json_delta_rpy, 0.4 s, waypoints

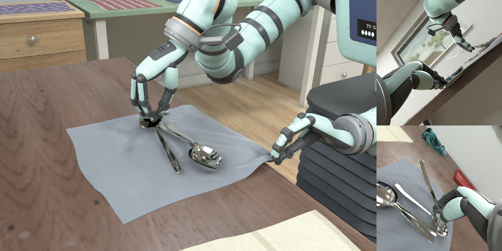R 614 -43 47, 0 0 -100, 100 -7 0, 0, tips 13 35 103, 17 45 105, 3 45 105. L 481 102 8, 85 -5 -52, -53 0 -85, 0, tips 7 -42 103, 20 -41 105, 3 -54 104. Base. Camera 820 452 290, -42 -79 -44, -88 47 1

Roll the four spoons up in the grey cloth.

{"right": {"position": {"x": -4.9, "y": -0.6, "z": 2.1}, "rotation": {"roll": 0.0, "pitch": 0.1, "yaw": 0.9}, "thumb": {"thumb_x": 0.1, "thumb_y": 0.9, "thumb_z": -0.3}, "index": {"index_x": -0.1, "index_y": 0.0, "index_z": 0.3}, "middle": {"middle_x": 0.0, "middle_y": -0.2, "middle_z": -0.1}}, "left": {"position": {"x": 0.0, "y": 0.0, "z": -0.2}, "rotation": {"roll": 0.1, "pitch": 0.0, "yaw": 0.0}, "thumb": {"thumb_x": 7.3, "thumb_y": -12.9, "thumb_z": -4.2}, "index": {"index_x": -4.0, "index_y": 11.1, "index_z": -4.7}, "middle": {"middle_x": 0.2, "middle_y": 2.1, "middle_z": -0.2}}}
